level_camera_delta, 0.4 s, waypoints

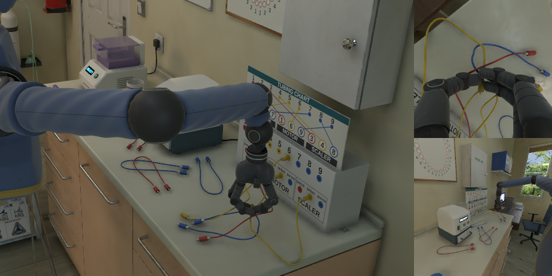R 179 924 1423, 0 100 0, -100 0 7, 0, tips 0 -13 160, 15 1 159, -15 12 161. Base. Camera 1909, 2 44 90, 100 -5 0

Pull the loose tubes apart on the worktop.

R492465509516507499500t500514491i500492495m500487493 B500500500
